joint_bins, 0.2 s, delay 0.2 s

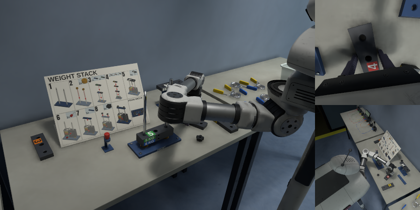R joints -48 95 95 124 89 83 -82, 632 -95 14, 1 0 -100, 11 -99 0, 61. Torso joints 620. Base. Camera 128 779 652, 56 -67 -49, -75 -65 4

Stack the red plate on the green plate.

127 131 123 128 123 130 131 92 128 128 128 128
